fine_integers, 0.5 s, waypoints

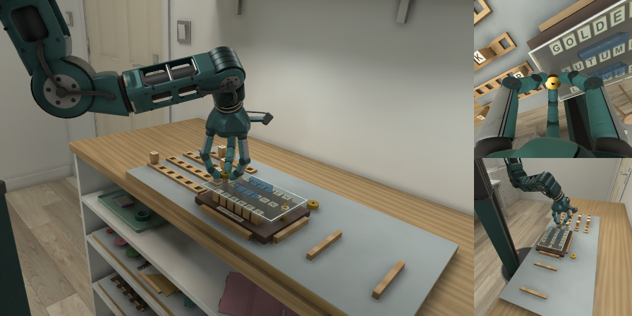R 295 -331 85, -1 0 -100, -100 4 1, 22, tips 0 -19 152, 17 10 152, -17 10 152. Base. Camera -396 -437 402, 92 11 -37, 14 -99 6
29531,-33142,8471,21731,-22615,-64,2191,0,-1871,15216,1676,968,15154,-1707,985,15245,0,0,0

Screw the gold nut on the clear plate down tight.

29479,-33075,8563,15478,-27296,3,2608,0,-2135,15239,1880,1099,15168,-1935,1102,15267,0,4,-2
